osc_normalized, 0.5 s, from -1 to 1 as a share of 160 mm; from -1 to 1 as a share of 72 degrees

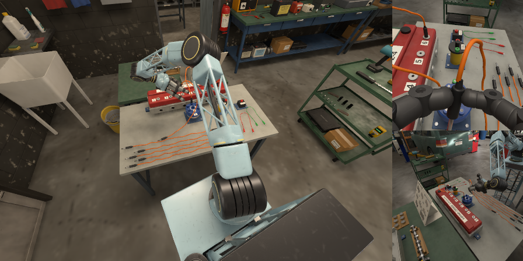R 803 -118 321, -17 -83 -53, -98 18 5, 7, tips 0 -17 156, 30 94 176, 0 14 159, -30 102 174. Base. Camera 6 169 975, 53 -27 -81, -45 -89 0

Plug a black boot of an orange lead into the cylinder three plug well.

[0.563, -0.264, -0.158, -0.315, 0.002, 0.088, 1.00, 0.000, 0.000, 0.000, 0.000, 0.000, 0.000, 0.000, 0.000, 0.000, 0.000, 0.000, 0.000, 0.000, 0.000, 0.000]
